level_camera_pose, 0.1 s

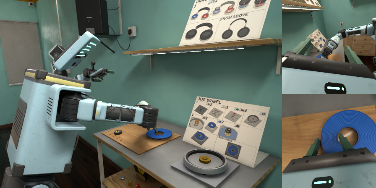R 54 500 1268, 40 81 43, 73 0 -68, 63. L -236 119 1309, 75 7 -65, -63 36 -69, 110. Base. Camera 538, -1 19 98, 100 5 0
R514625567540581543573500432063 L441530577575507435437536431110 B500500500

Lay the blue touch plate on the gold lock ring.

R514625567540581543573500432048
